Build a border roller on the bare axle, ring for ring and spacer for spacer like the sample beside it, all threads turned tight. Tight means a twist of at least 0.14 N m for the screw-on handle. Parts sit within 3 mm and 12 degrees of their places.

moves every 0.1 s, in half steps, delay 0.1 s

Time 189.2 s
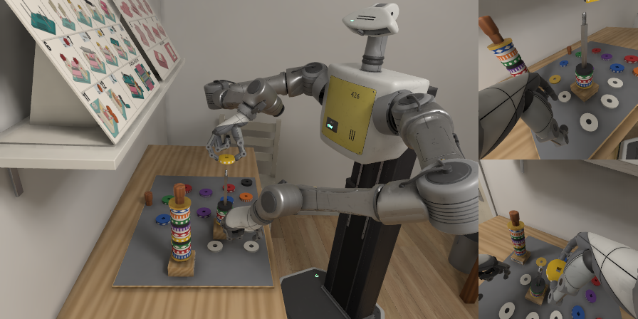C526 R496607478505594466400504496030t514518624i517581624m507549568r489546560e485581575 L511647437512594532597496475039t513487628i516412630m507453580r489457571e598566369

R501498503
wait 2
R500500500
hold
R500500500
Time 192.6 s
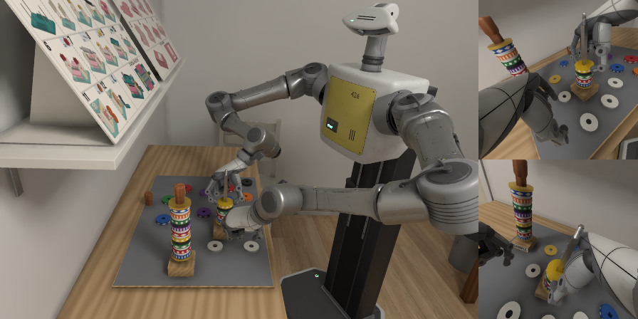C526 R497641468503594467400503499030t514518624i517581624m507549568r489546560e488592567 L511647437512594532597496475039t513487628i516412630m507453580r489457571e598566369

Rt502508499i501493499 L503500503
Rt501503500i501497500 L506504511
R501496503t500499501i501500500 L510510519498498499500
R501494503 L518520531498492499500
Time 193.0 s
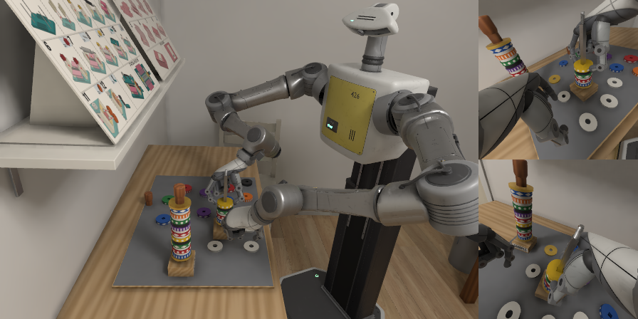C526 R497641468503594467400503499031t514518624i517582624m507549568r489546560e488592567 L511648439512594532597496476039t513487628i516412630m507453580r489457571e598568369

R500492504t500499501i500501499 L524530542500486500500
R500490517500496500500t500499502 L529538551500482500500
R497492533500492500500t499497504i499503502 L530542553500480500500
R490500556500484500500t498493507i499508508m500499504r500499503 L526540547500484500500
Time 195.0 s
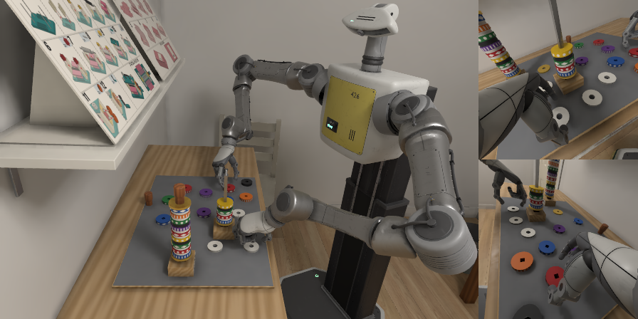C526 R500662539528594481436504424041t513512629i516590631m507547580r489544571e515566641 L519662453507594534600495492039t513487628i516412630m507453580r489457571e603594373

Re497504497
hold
hold
hold
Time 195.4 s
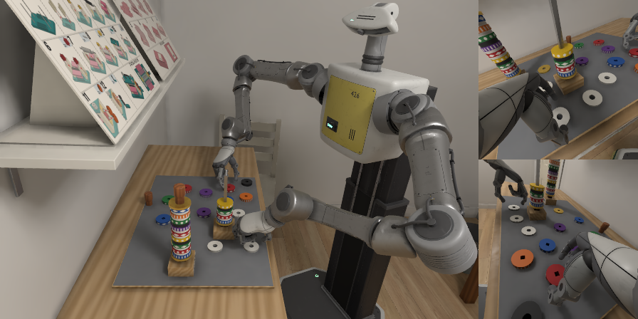C526 R500663539529594481436504424041t513512629i516590631m507547580r489544571e515567641 L519662453507594534600495492039t513487628i516412630m507453580r489457571e603594373

R502498501
L503498499
R503498499 L503498497
hold
L503500499
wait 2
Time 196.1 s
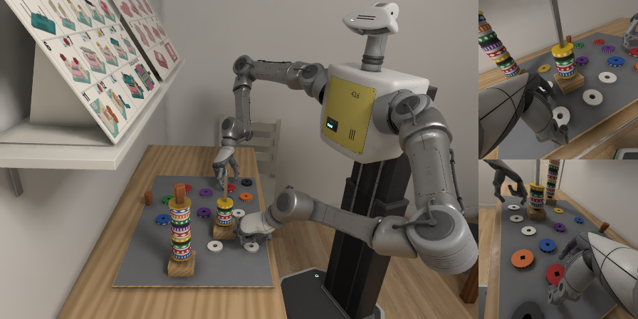C526 R500663539529594481436504424041t513512629i516590631m507547580r489544571e515567641 L519663452507594534600495492039t513487628i516412630m507453580r489457571e603594373

L503516499t501497497i500503497
L503532499t501495495i500504495
L503534499i500504495
L503524497t501497497i501504497
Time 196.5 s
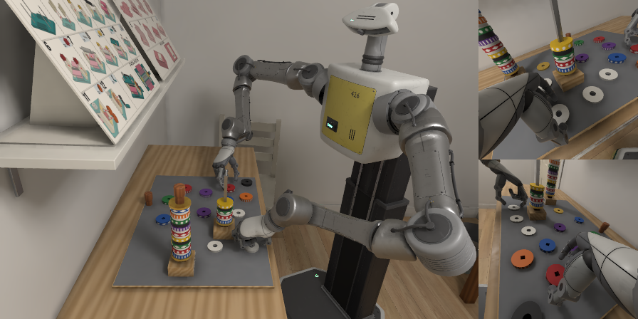C526 R500663539529594481436504424041t513512629i516590631m507547580r489544571e515567640 L519668452507594534600495492032t514483624i516416625m507453580r489457571e604597374

L503514499i501504498
L502508501t500498499i500504499
Li500504500
L504502500t500497499i500505500
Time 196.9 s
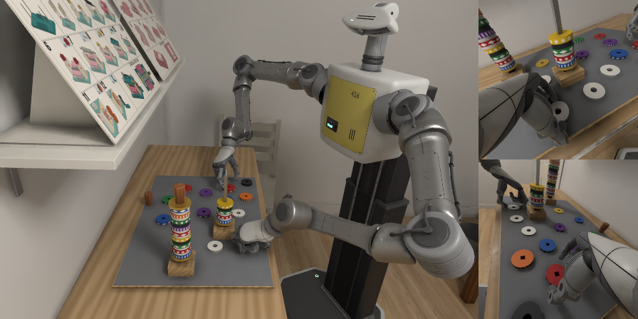C526 R500663539529594481436504424041t513512629i516590631m507547580r489544571e515567641 L519670452507594534600496492028t514481622i517420623m507453580r489457571e604599375

L504502500t501496500
Lt500501500i500501500
Lt500498500i501504499m500500499
L504500500t500496500i501505499m500500497r500499498
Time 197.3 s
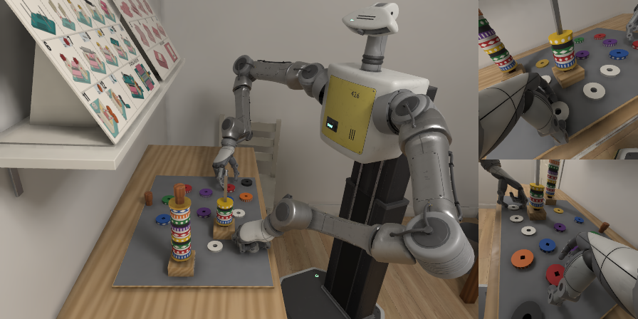C526 R500663539529594481436504424041t513512629i516590631m507547580r489544571e515567640 L519670452507594534600496492027t515480622i517421623m507453580r489457571e604599375

L504498500t500495499m500500496r500500497
L503496499t500495499i500505499r500500497
L502494501t500495499i500506499m500500497r500500497
L502494501t500495500r500499498
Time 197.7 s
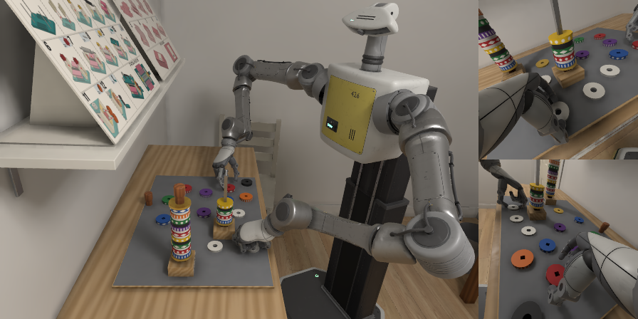C526 R500663539529594481436504424041t513512629i516590631m507547580r489544571e515567640 L519669452507594534600495493025t515479622i517422623m507453576r489457567e604598375

L502490501t500494500i501506499m500499497r500499498
L503486499t500492499i501507498r500499498
L500478500t501491498i501507498m500499497r500499497
L497466501t501492498m500500497e488474493
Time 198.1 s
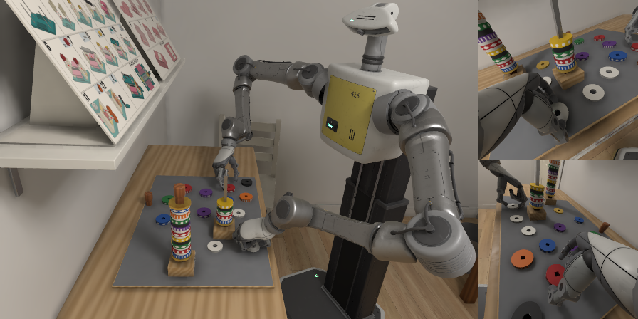C526 R500663539529594481436504424041t513512629i516590631m507547580r489544571e515567640 L519667452507594534600495492025t515479623i517424623m507452573r489455565e604597374

L490446503t500495499i500504500m500500497r500499497e479458489
L481426503499502502500t500495499
L471410503500506500500r500500499
L464402503500506500500
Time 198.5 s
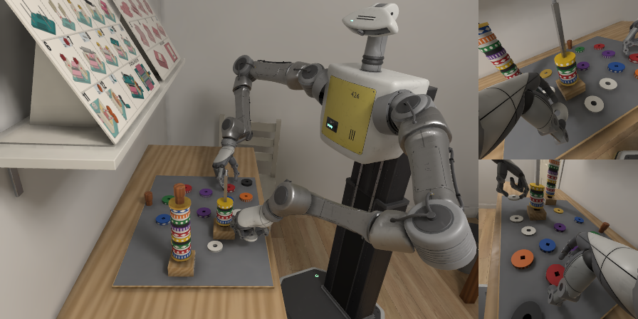C526 R500663539529594481436504424041t513512629i516590631m507547580r489544571e515567641 L515653453507594533599496491025t515479623i517423624m507452570r489454562e599586372

L460396503500506500500t501494499i501505498
L457396504500506500500m500500501e458412498
L457396504e455412505
L458398507500504500500t500495499r500500501e463416506
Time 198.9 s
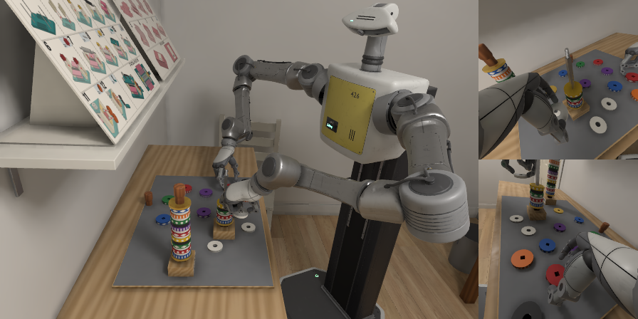C526 R500663539529594481436504424041t513512629i516590631m507547580r489544571e515567641 L506632454508594533599496487025t515479623i517424623m507452570r489455562e590569372

L461400512500504500500
L463404517500504500500
L468418521500504500500
L474434522
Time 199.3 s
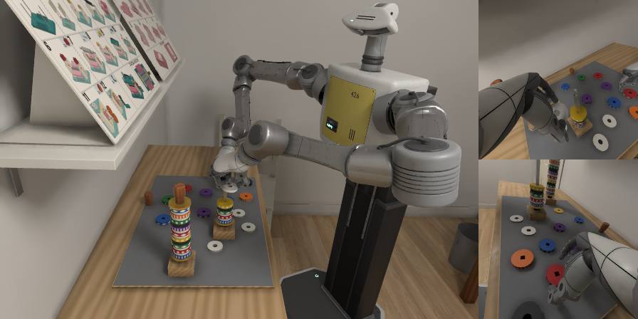C526 R500663539529594481436504424041t513512629i516590631m507547580r489544571e515567641 L498612457509594533599496484025t515479623i517424623m507452571r489455563e583555374

L484458517
L493474512
L498488504
L502494501
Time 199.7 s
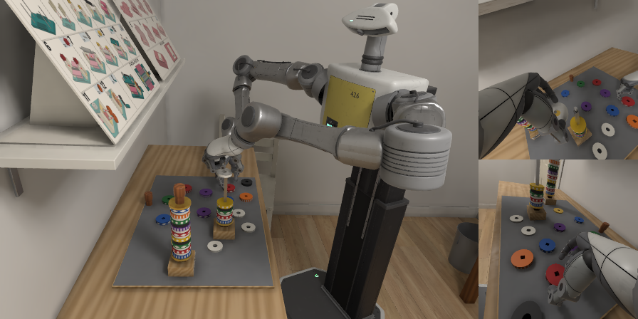C526 R500663539529594481436504424041t513512629i516590631m507547580r489544571e515567641 L495606460509594533599496484025t515479623i517424623m507452571r489455563e580551376

hold
hold
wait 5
L504500517500500496500
L506502533500500489500
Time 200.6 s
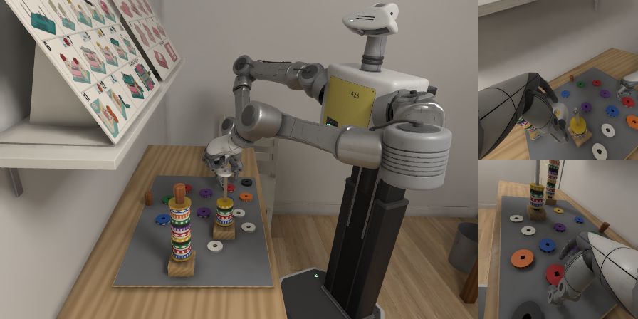C526 R500663539529594481436504424041t513512629i516590631m507547580r489544571e515567641 L495606461510594533599495484025t515479623i517424623m507452571r489455563e579551377

L506502543499500487500
L507502542501500487500e465488522
L506500533499500491500
L505502519500500494500
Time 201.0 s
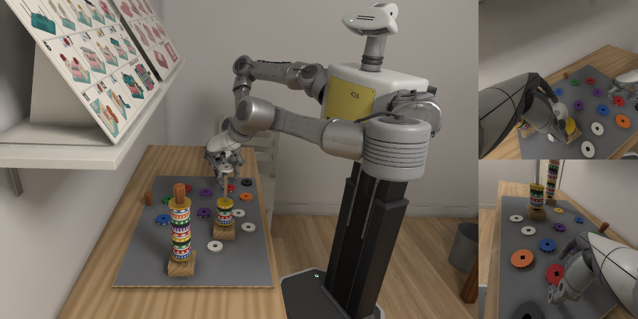C526 R500663539529594481436504424041t513512629i516590631m507547580r489544571e515567641 L496607469519593533598486484025t515479623i517424623m507452571r489455563e572549381

L505508509
L504516500
L504518500
L503518499
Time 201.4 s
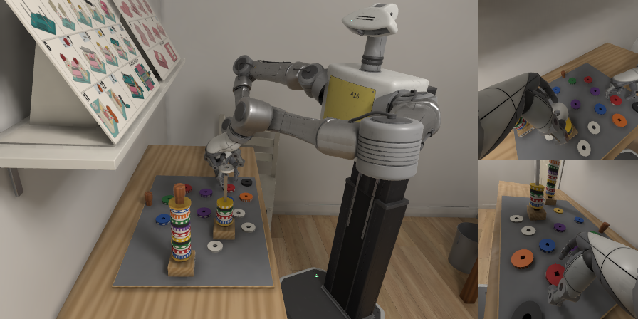C526 R500663539529594481436504424041t513512629i516590631m507547580r489544571e515567641 L496610470520592533598485484025t515479623i517424623m507452571r489455563e571551382

L503520499
L503520499
L503520499
L503522499
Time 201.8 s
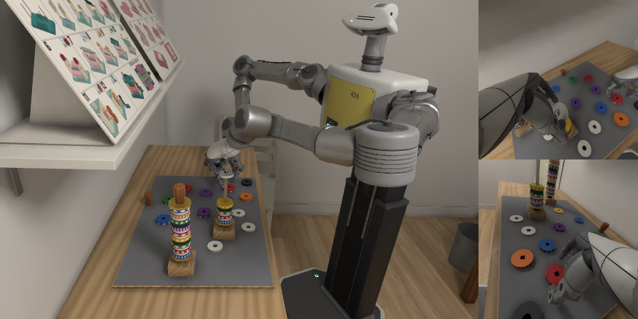C526 R500663539529594481436504424041t513512629i516590631m507547580r489544571e515567641 L496614470520592533598485484025t515479623i517424623m507452571r489455563e570554382

L504532500
L503544499
L503560499t501494499i500504500
L503570499
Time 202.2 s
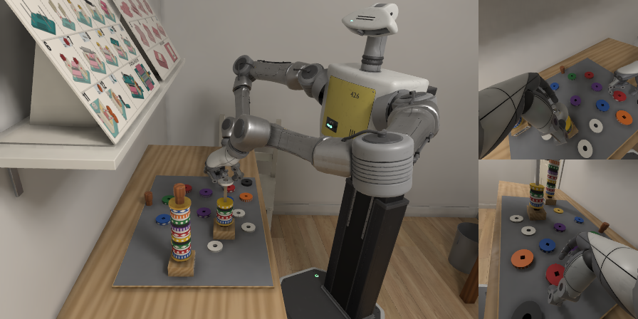C526 R500663539529594481436504424041t513512629i516590631m507547580r489544571e515567641 L496624470520592533597485484025t515479623i517424624m507452571r489455563e570561382

L504566500
L504554500e498538506
R503498499 L503540499e498524504
L503526499
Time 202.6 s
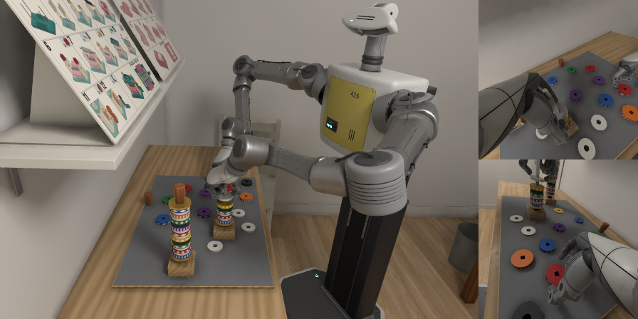C526 R500663539529594481436504424041t513512629i516590631m507547580r489544571e515567641 L496636470520592533597485484025t515479623i517423624m507452571r489455563e570569383

hold
L503502499
hold
hold
R503516499500498500500t500502498i500498498 Lt501496499i501504499
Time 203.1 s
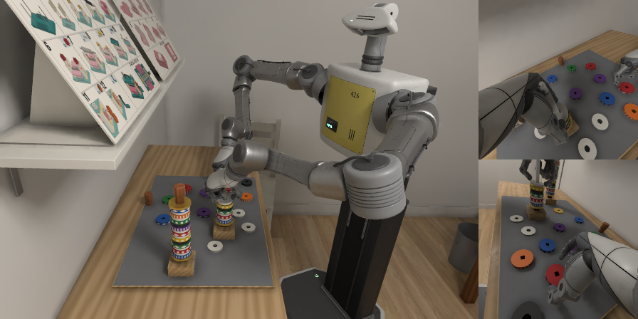C526 R500663539529594481436504424041t513512629i516590631m507547580r489544571e515567641 L496637470520592533598485484025t515479623i517423624m507452571r489455563e570571383

R501530498t501505495i500495495 L503496499t500499500i500501500
R501532498i500495495 L503494499t500501500i500499500
R503522499t501504496i500496495 L502490496
R503512499t501502497i500496497 L502488486t500501500i500499500
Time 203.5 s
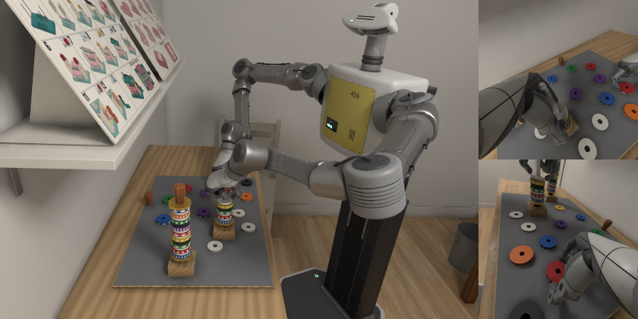C526 R500668539529594481436504423033t514517625i516585626m507547580r489544571e515572640 L496637470520592533598485484026t515479623i517422625m507452571r489455563e570570383

R504506500i500495498 L499486470t500502500i500496500m500500502r500501502
R503502499t500501500i500500501 L501490451500502504500t499505503i499493501m500501505r500501505
Rt499502504i500497500m500500499 L508496438500506506500t498508506i499491504m500500506r500501506
Rt500506503i501493499m500500496r500500497 L522512429500508511500t498508506i499493505m500500506r500501505
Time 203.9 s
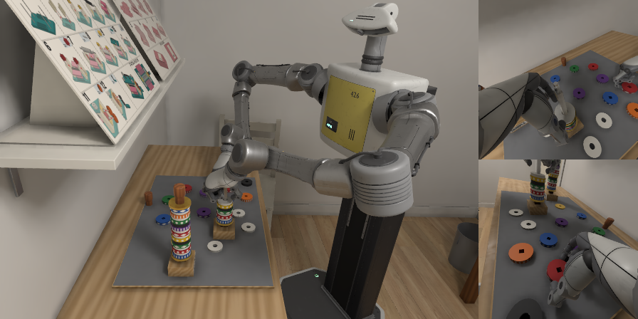C526 R500669539529594481436504423032t514517623i516582624m507547580r489544571e515573640 L496635463518593533598487483032t514483624i516417625m507453574r489456566e575567379

Rt500510501i501491498 L539528425502508512500t499504502m500500505r500501503
R503500499t500510500m500500497r500500497 L551540423502508512500t500502500r500500502
R503496499t501511497i502489497m500500497r500500497 L552540424501508509500e571498469
R502484494t501512496m500500497r500500497 L547536433t500499500r500500501
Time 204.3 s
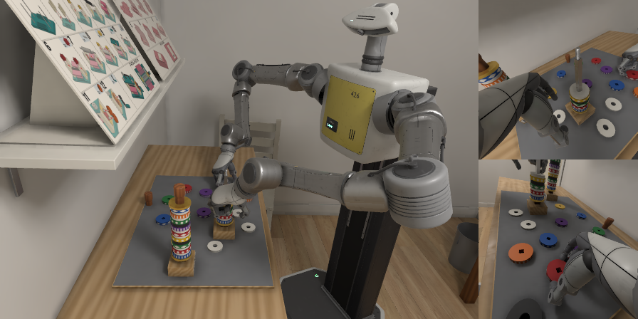C526 R500669539529594481436504423030t514518625i516581624m507548576r489544568e514572640 L503641448513594532597494477040t513488628i516412630m507453580r489456570e591569371

R501468487t501511496m500500497r500500497 L538526449499502502500
R499450471t500511497m500500497r500501497 L527518466
R494440457t500510498m500500497r500501497 L517512479
R491430438t500510498m500500497r500501497 L509506489
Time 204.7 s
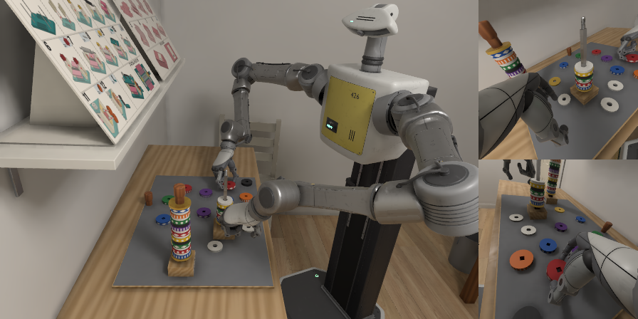C526 R499662535529594481436504423029t514519623i517581624m507548572r489545564e511567637 L510646438512594532597496476039t513487628i516412630m507453580r489457571e598568369

R487424426500498500500t500510498m500500497r500501497
R487422421t501510498m500501497
R488422419500498500500t501510498r500501499e450450438
R489422420500498500500t501510499
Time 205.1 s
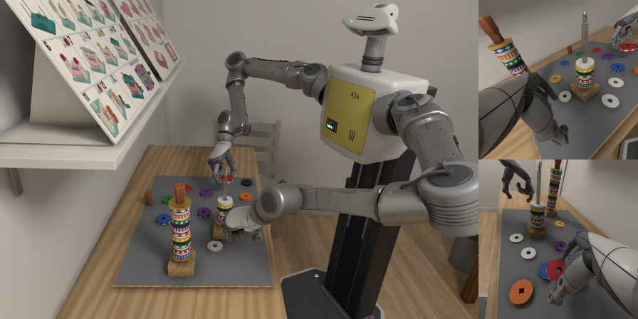C526 R496647520529594481437504423030t514519623i517581624m507548568r489546561e502558626 L510647437512594532597496476039t513487628i516412630m507453580r489457571e599567369

R488422419500496500500 L504498502
R488424417
R488424417499498502500
R488426417499498502500
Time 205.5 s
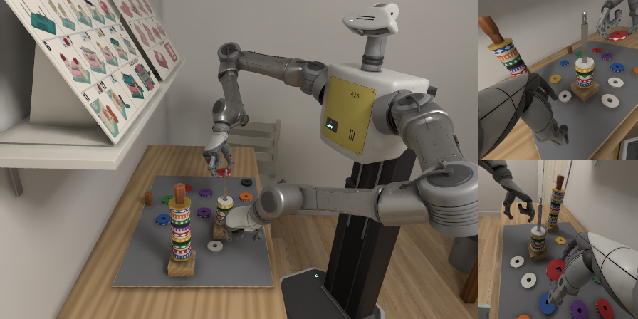C526 R493631502530594482439505421030t514518623i517581624m507549568r489546560e494548612 L511647437512594532597496476039t513487628i516412630m507453580r489457571e599567369

R488426419499496502500
R490426418e479436418
R491430421499498502500e486438419
R493442432e491450427
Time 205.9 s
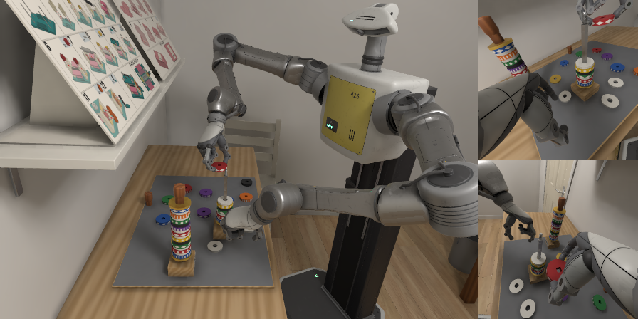C526 R491616485530594483440504420030t514518623i517581624m507549568r489546560e490535596 L511647437512594532597496476039t513487628i516412630m507453580r489457571e599567369

R494454446500498500500e495464444
R497468464
R500480478
R501490492
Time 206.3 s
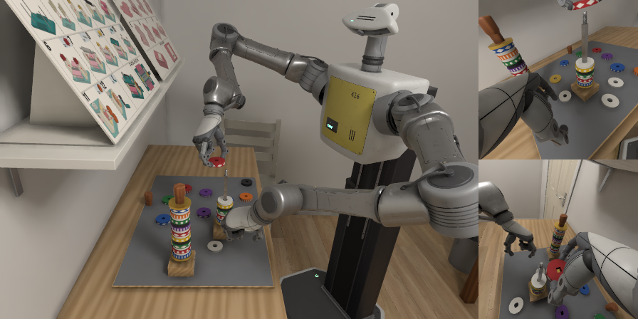C526 R489608474530594483441505419030t514518623i517581624m507549568r489546560e489529588 L511647437512594532597496476039t513487628i516412630m507453580r489457571e599567369

hold
hold
hold
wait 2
R501500503 L500498504
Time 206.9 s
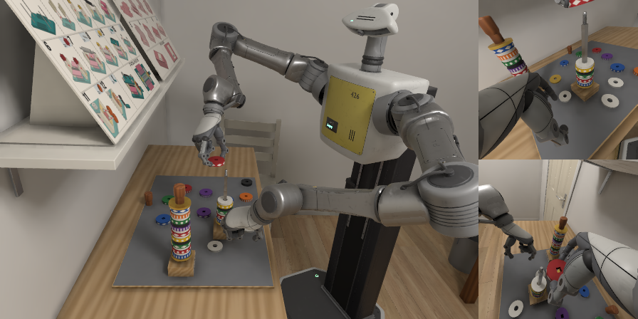C526 R489607474530594483441504419030t514518623i517581624m507549568r489546560e489529588 L511647437512594532597496476039t513487628i516412630m507453580r489457571e599567369

hold
hold
hold
R516500493
R529500486501500503500
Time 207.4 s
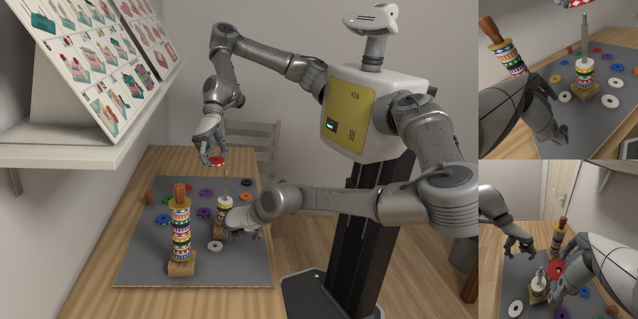C526 R489607474530594483441504419030t514518623i517581624m507549568r489546560e489530587 L510647437512594532597496476039t513487628i516412630m507453580r489457571e599568369

R536500480 L504500502
R534502479499502502500t502511498i501490498
R526502485499502502500
R518502492
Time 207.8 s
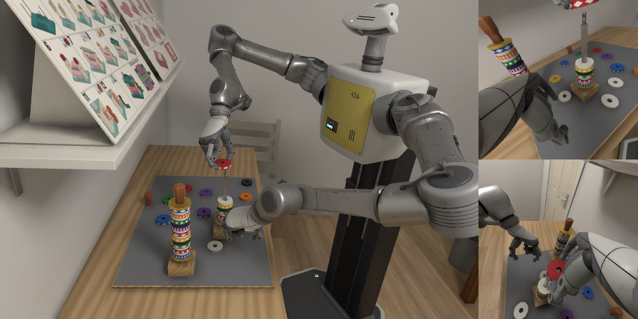C526 R496608469529594483440504420030t514519623i517581624m507549568r489546560e487533583 L511647437512594532597496476039t513487628i516412630m507453580r489457571e599568369

R509508499
R504514502
R501518503
R502518501
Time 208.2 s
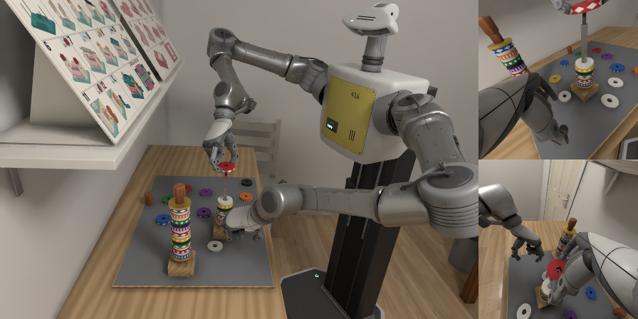C526 R497610468528594483440503420030t514519623i517581624m507549568r489546560e487535583 L511647437512594532597496476039t513487628i516412630m507453580r489457571e599568369

R502520501
R502518501
R503518503
R503520503
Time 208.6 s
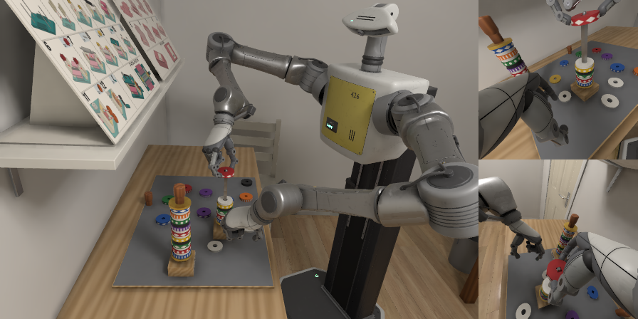C526 R497614468528594483441503420030t514519623i517581624m507549568r489546560e486539582 L511647437512594532597496476039t513487628i516412630m507453580r489457571e599568369

R501530503e494524493
R501540503498500499500e493534495
R501554503 L501498503
R501564503
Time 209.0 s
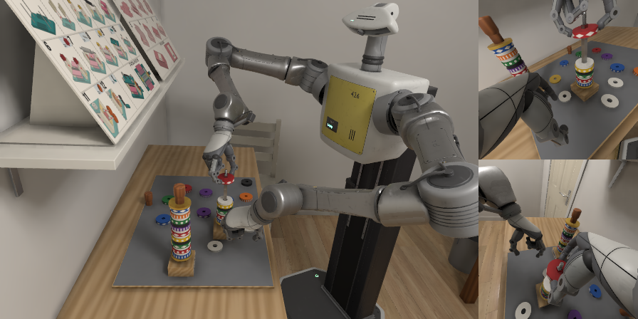C526 R497622468528594483441503420030t514519623i517581624m507549568r489546560e484547582 L511647437512594532597496476039t513487628i516412630m507453580r489457571e599568369

R501562503
R501554503
R503538503
R503524503
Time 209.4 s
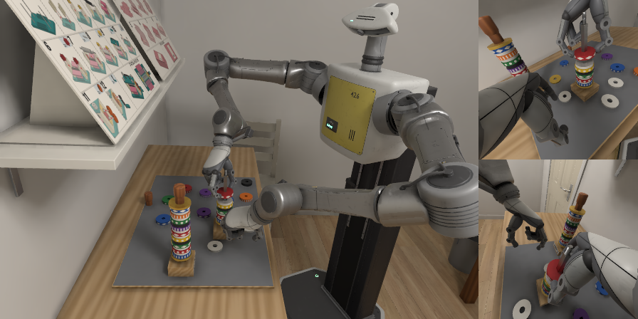C526 R497634468529594483441503420030t514519623i517581624m507549568r489546560e483558581 L511647437512594532597496476039t513487628i516412630m507453580r489457571e599568369

R501510503
hold
R502498501
hold
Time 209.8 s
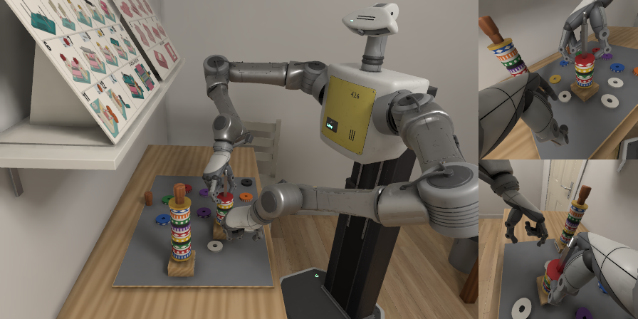C526 R497636468529594482441503420030t514519623i517581624m507549568r489546560e483559581 L511647437512594532597496476039t513487628i516412630m507453580r489457571e599568369

hold
hold
Rt501505499i500495499 L509500510
R501496503t500501500i500499500 L517504522
R501494503t500499501i500501500 L528510537
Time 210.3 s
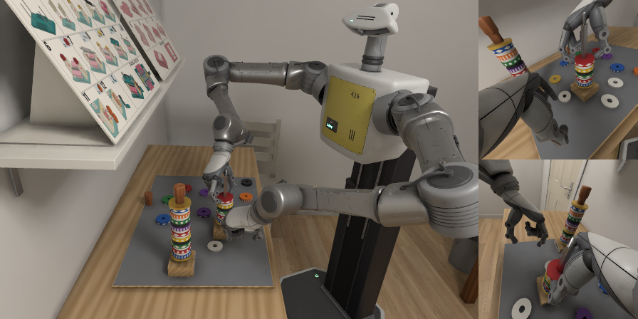C526 R497636468529594482441503420030t514518623i516581624m507549568r489546560e483559581 L511647438512594532597496476039t513487628i516412630m507453580r489457571e599569369

R500492504 L537514552
R491490511500504500500t500499502i500501500 L545516570500496500500
R480488522500508500500i500501500e501482518 L550514585502490501500
R470494542500514500500t499495505i500505504m500500501 L543512595500484500500
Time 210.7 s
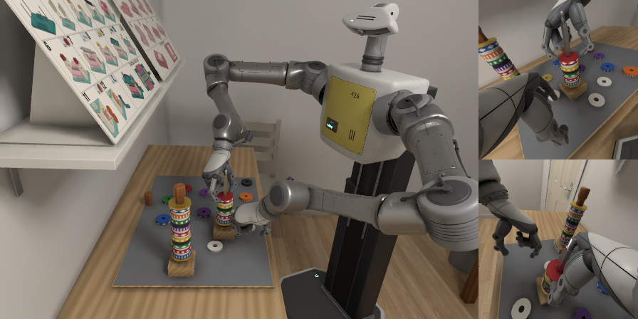C526 R496635470528594482439503421033t514517625i516583624m507549568r489546560e484557583 L519650450512594532597495478039t513487628i516412630m507453580r489457571e602581370

R465504559500520500500t498492506i500508507m500499506r500498505 L534508602500480500500
R464518578500528500500t499495504i500506506m500498508r500499506 L517506606500474500500
R466526588500532500500t500499501m500498508r500499506 L502504607499470502500e442606563
R470532594500536500500t500500499i500499500m500500506r500499506e527532578 L482506603499466502500e424600579
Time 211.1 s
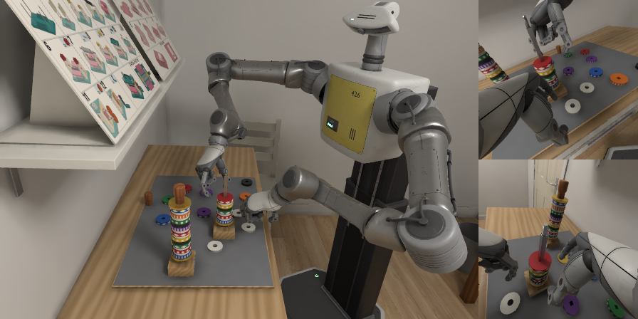C526 R488637482525594478427503432042t512510630i516591631m507547574r489545565e487561598 L524652470506594534600495494039t513487628i516412630m507453580r489457571e595602380

R476536596501536498500t500501499m500500504e529528577 L465510596500466500500e419590592
R479538595501536498500m500501503r500499503e533528574 L452518586500468500500e425574599
R481542594500534500500e537532569 L448528574500470500500e435562595
R482544592500534500500r500500501e536530565 L453532557499476502500e453546578
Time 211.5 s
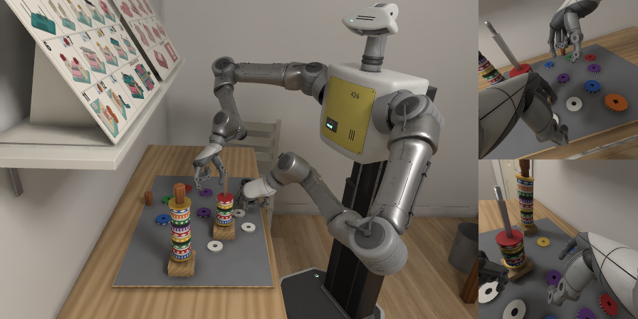C526 R482644502519594472412504453040t513512629i516590631m507547580r489543570e494567614 L516655489498594535598495518039t513487628i516412630m507453580r489457571e580619399

R483546588500534500500e537532556 L463534539499484502500
R486548581500534500500e534528549 L476528521
R489550575502532501500 L490520509
R493546560502528501500 L497510501
